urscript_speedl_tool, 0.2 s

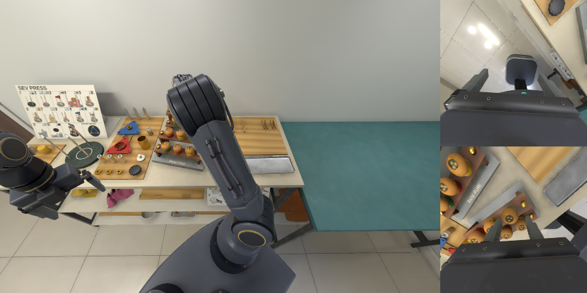R -128 509 528, 1 100 0, 74 -1 -67, 51. L -405 438 163, 0 100 0, 75 0 66, 110. Base. Head -41 50. Camera 687, 0 77 64, 100 0 0

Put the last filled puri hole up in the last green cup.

speedl(in_tool([0.017, 0.193, -0.103, 0.00, 0.00, 0.00]), a=5) # right
rq_move(78) # right
speedl(in_tool([-0.002, 0.000, -0.001, 0.00, 0.00, 0.00]), a=5) # left
rq_move(0) # left
set_base([0.000, 0.000, 0.00])
set_head([0.00, 0.00])
